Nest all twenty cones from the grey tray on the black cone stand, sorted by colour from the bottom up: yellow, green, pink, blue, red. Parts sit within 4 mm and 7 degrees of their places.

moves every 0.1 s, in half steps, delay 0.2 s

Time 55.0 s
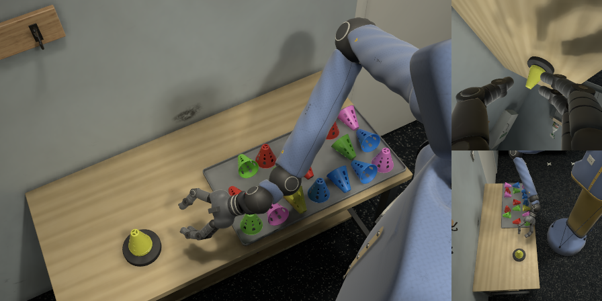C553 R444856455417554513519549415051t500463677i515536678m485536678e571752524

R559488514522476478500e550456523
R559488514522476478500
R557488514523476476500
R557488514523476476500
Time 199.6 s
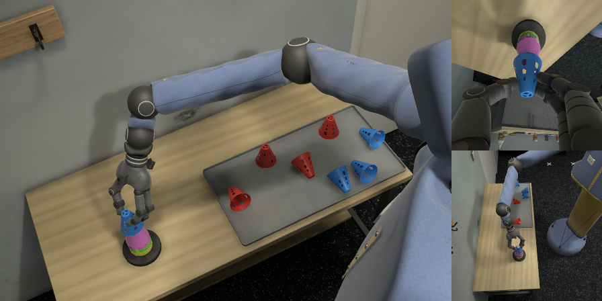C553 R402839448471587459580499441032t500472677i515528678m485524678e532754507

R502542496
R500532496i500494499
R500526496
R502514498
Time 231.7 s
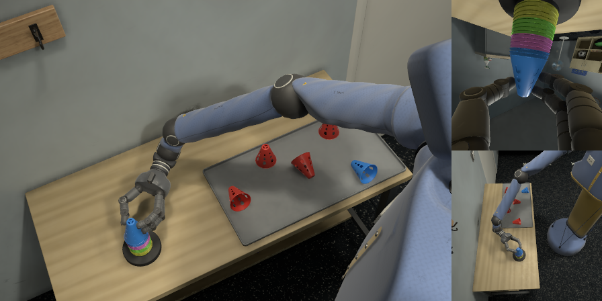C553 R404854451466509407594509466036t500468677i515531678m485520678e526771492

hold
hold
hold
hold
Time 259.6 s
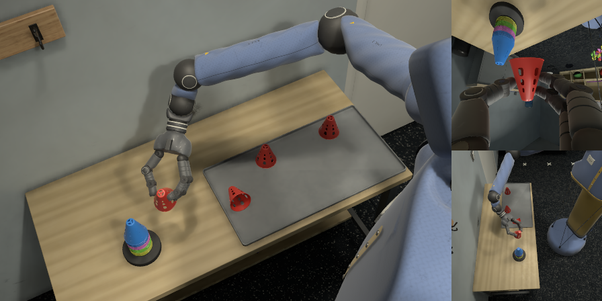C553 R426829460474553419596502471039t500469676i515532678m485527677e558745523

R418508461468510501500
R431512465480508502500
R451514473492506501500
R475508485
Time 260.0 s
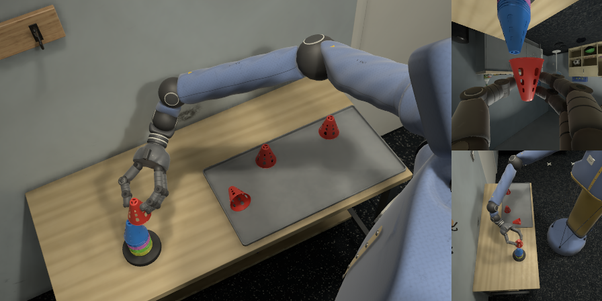C553 R408829451469532410593493465039t500469676i515532678m485527677e543757512

R493500493
R500498498
hold
hold
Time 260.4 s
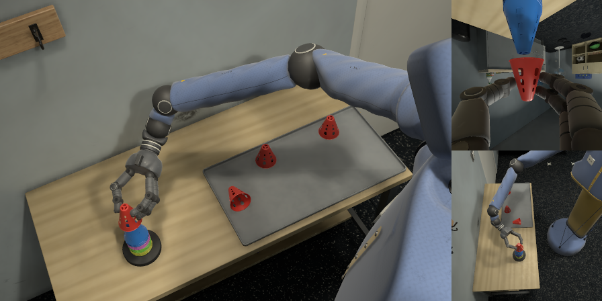C553 R404831449467530410593493464039t500469676i515532678m485527677e538760507

hold
R498518502
R497540506
R498560504
R498566500500500500500
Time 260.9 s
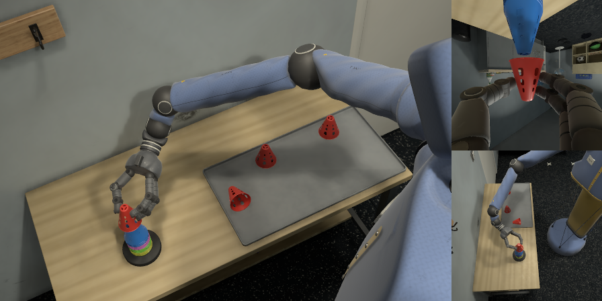C553 R403833449467530411593493463039t500469676i515532678m485527677e537760507

R500558498
R500542496
R502532498
R502526496
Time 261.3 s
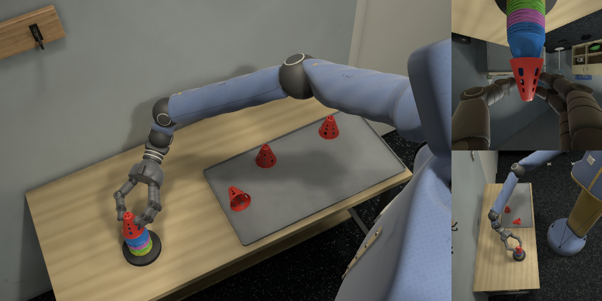C553 R403846450467529410593493464039t500469676i515532678m485527677e531763501

hold
R502504496
Rm500495500
hold
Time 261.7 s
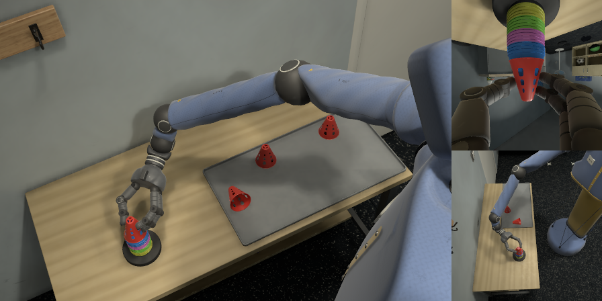C553 R403852450467530410593493464039t500468676i515532678m485527677e529765498

Rt500507498i500493498m500496499
R500496498t500502499i500497499m500498499
Rt500499500i500500499m500500499
R500496496t500498500i500502500m500502499
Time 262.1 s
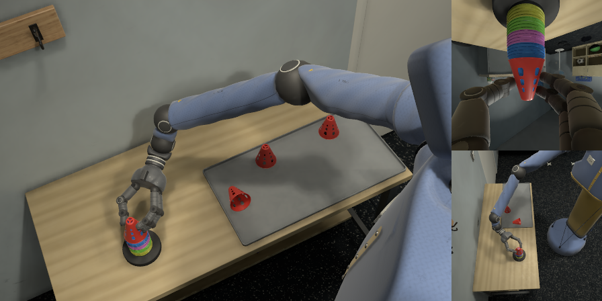C553 R403852450467530410593493463040t500468677i515533678m485528678e529765498

Rt500498500i500503500m500503500
Rt500497500i500504500m500504500
Rt500493500i500506500m500510500
Ri500504500m500509500
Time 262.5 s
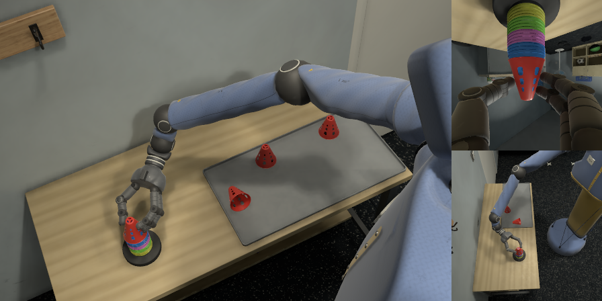C553 R403852450467530410593493463045t500465677i515535678m485530677e529765498

hold
hold
hold
hold
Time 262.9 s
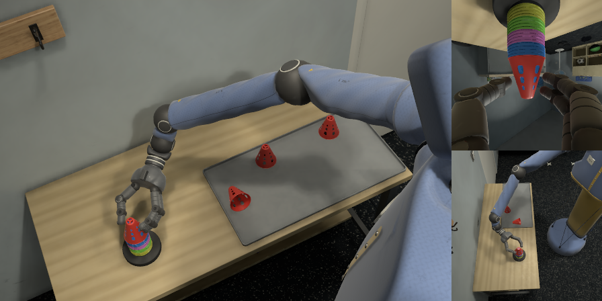C553 R403852450467530410593493463059t500459677i515540678m485539678e529765498

R513478509t500501500i500499500
R526462521502502500500t500505499i500497500m500497500
R539460530508512497500t500501500i500499500m500500501e580508547
R545470527515520494500t500505500i500496500m500497500
R544478523519528492500t500501500i500498500m500498500
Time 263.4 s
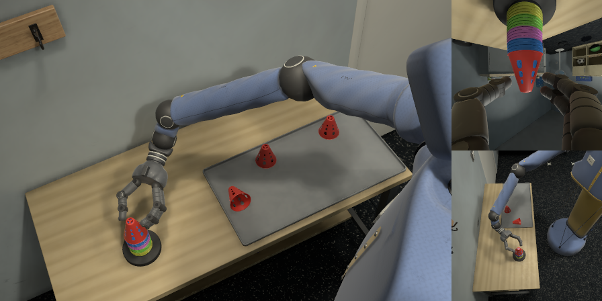C553 R405848453466531411592493463057t500460676i515539678m485539678e534764502

R535484514519530490500t500503500i500497500m500497500
R531490511517532488500t500499500i500499500m500499500
R529492511517532488500
R531492511517530488500t500499500
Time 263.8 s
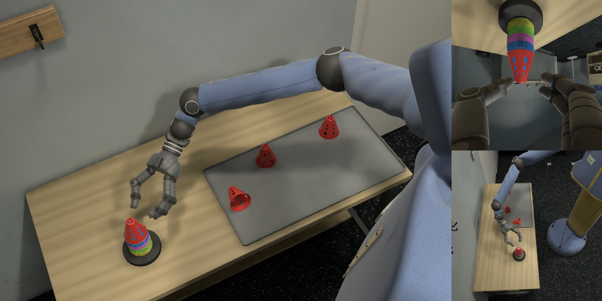C553 R413844458453544423584494445051t500463676i515536678m485537678e559768512

R531492509518530486500
R531494509516532486500
R531496509516532484500
R529498509514530483500
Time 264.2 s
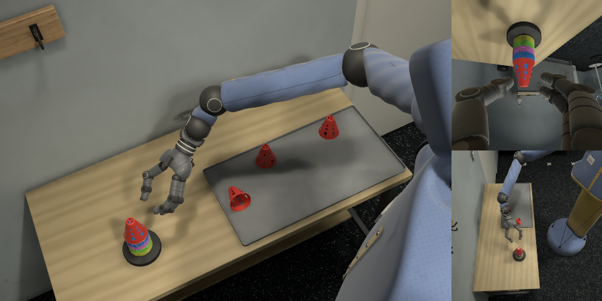C553 R419843462442558442568495427051t500462676i515536678m485536678e576769516

R527496509512530481500
R527498509512530481500
R527498509512530479500
R529498509510530479500
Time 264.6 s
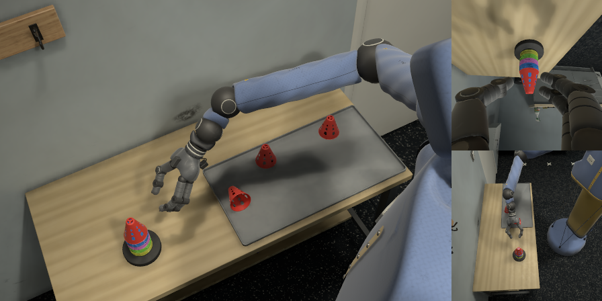C553 R426844465439570463548495413051t500462676i515536678m485536678e584769518

R529498509510530479500
R527500509509530477500
R527500509507532477500
R527502509505530476500
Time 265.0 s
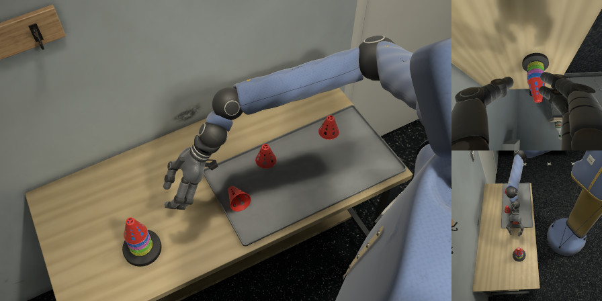C553 R432844469444581482527497404051t500462676i515536678m485536678e584767519

R527502509505530476500
R525502509503530474500
R525504509501530474500
R525502511501532474500e440476500
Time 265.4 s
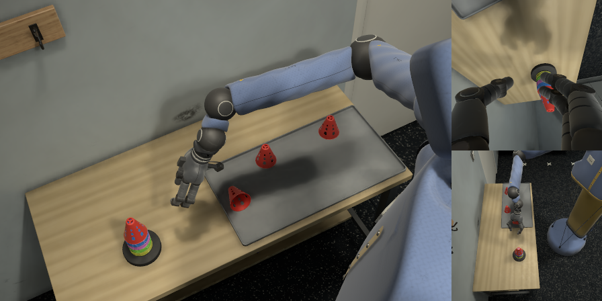C553 R438845472455589496503497400051t500462676i515536678m485536678e577766519

R527504509499532474500e435452509
R525502509497530474500e432434515
R527504511497530476500e434430513
R527504513495532475500e440428512
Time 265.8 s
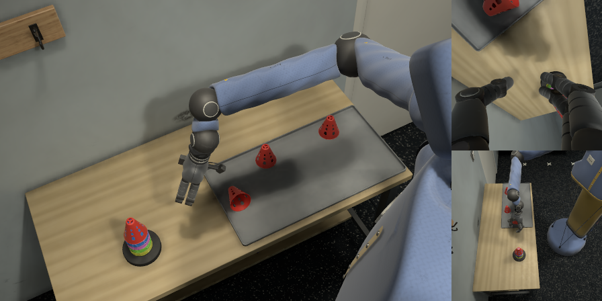C553 R444847475470595504480498402051t500462676i515536678m485536678e566760519

R529504513493532475500e445428510
R527504511491530475500e449434507
R527504511488530477500e455438505
R527504513488530479500e463442504
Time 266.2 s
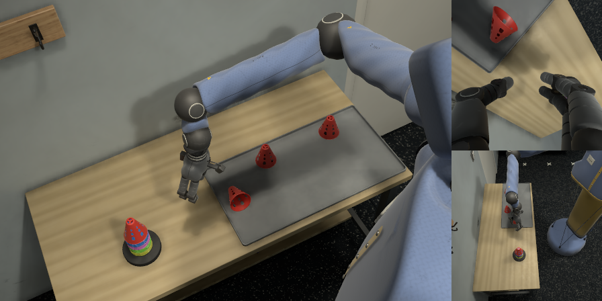C553 R450848478488599505457500409051t500462676i515536678m485536678e555745522

R527504515488532479500e468446503
R527506513486532480500e474450503
R527506513484530480500e479452504
R529506515484530482500e482460502
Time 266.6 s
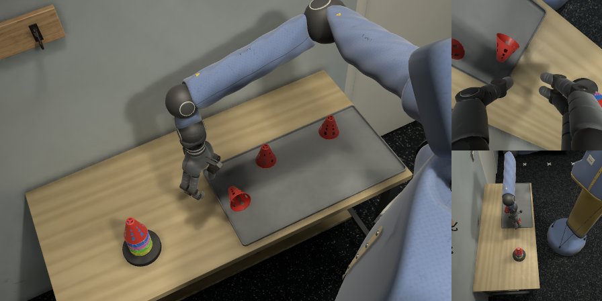C553 R455850480501600500441501420051t500462676i515536678m485536678e547733523

R527508515484532484500e486464502
R529508513482530484500e496474504
R529508513481530486500e502484504
R529510515481532488500e509492507
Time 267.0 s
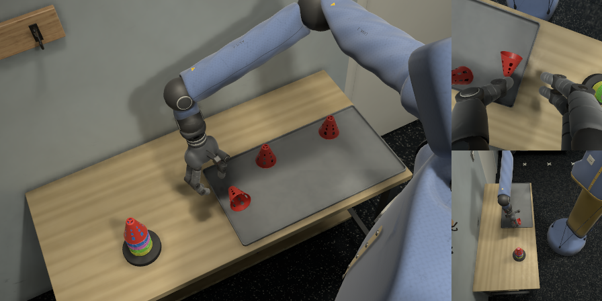C553 R462852484514598485422502438051t500462676i515536678m485536678e544723524

R529512515481532488500e519510506
R531514515481530490500
R534518518481526492500
R537524516487518495500
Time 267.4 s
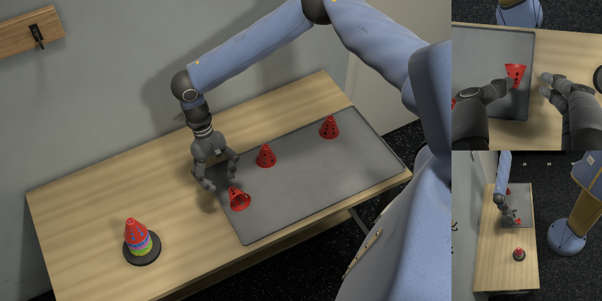C553 R468855487518593468410503457051t500462676i515536678m485536678e547721526

R533524514494510497500
R519514506
R506504501
hold
